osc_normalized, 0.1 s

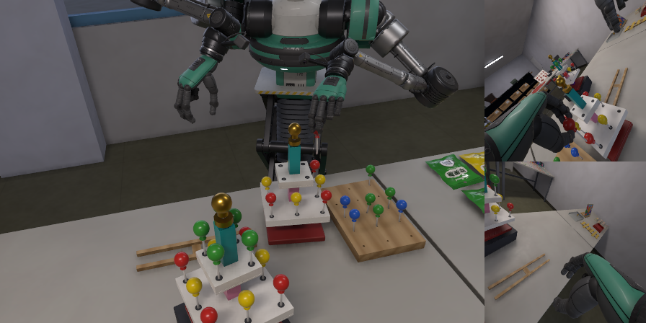R 506 -188 323, 6 6 -100, 70 -71 0, 45, tips 15 17 125, 23 77 125, 7 77 125, -10 41 66, -22 39 59. L 429 97 257, 34 -7 -94, -91 22 -35, 18, tips 15 -28 124, 25 -61 125, 6 -60 125, -10 -43 56, -22 -42 51. Base. Camera 1322 111 754, -80 -20 -56, -21 98 -6

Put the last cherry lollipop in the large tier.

[0.000, 0.000, 0.000, 0.000, 0.000, 0.000, 0.06, 0.000, 0.000, 0.000, 0.000, 0.000, 0.000, 0.000, 0.000, 0.000, 0.000, 0.000, 0.000, 0.000, 0.000, 0.000, -0.005, -0.135, 0.004, -0.001, 0.000, -0.010, 0.93, 0.000, 0.000, 0.000, 0.000, 0.000, 0.000, 0.000, 0.000, 0.000, 0.000, 0.000, 0.000, 0.000, 0.000, 0.000, 0.000, 0.000, 0.000]
